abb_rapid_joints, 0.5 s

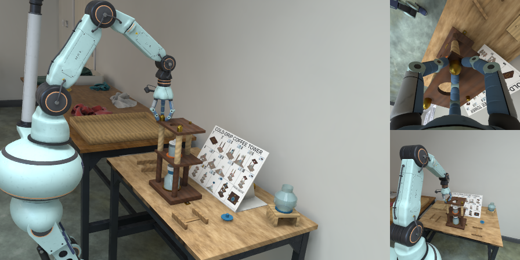R joints 1 17 106 0 51 -4, 464 -10 348, 1 0 -100, 100 5 1, 29, tips 0 -23 146, 20 12 146, -20 11 146. Torso joints 307. Base. Camera -340 -1540 839, 52 80 -30, 85 -52 9
MoveAbsJ [1.2,17.4,105.6,0.1,50.8,-4.0], vmax, fine, tool0;
g_MoveTo 29.4;
Set_thumb [0.0,-22.6,146.0];
Set_index [19.6,11.7,146.0];
Set_middle [-19.6,11.5,146.4];
Set_torso [306.8];
Set_base [0.0,0.0,0.0];

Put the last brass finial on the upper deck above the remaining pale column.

MoveAbsJ [1.6,15.7,103.0,0.1,55.1,-2.9], vmax, fine, tool0;
g_MoveTo 43.7;
Set_thumb [0.0,-29.2,146.1];
Set_index [25.9,15.4,146.0];
Set_middle [-25.9,15.3,146.4];
Set_base [0.1,0.0,0.0];
